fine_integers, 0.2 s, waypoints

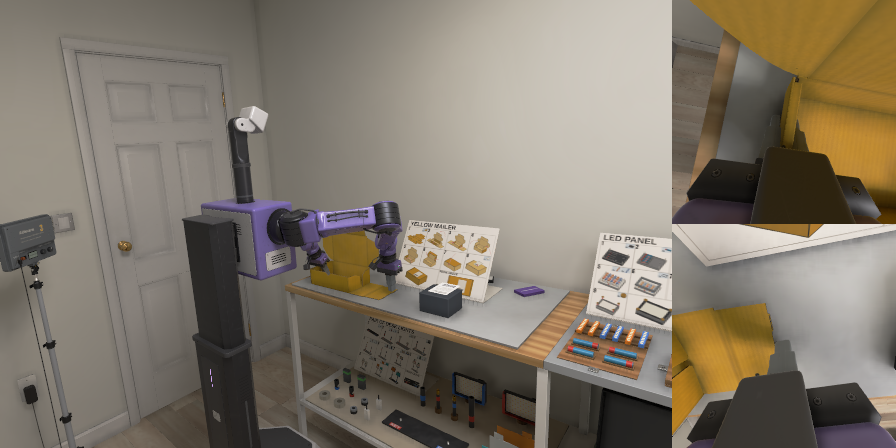R 522 -291 45, 14 1 -99, 3 -100 0, 0. L 535 105 31, 48 1 -88, 2 -100 0, 13. Base. Camera -808 -1256 655, 71 67 -20, 68 -73 -6
52187,-29081,4525,-31285,-442,-2222,0,53532,10529,3089,-30404,-301,-7784,1312,0,0,0

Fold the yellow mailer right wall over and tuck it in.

52221,-29170,4497,-31339,-431,-2182,0,53658,10645,2786,-30303,-295,-8084,418,1,0,-3
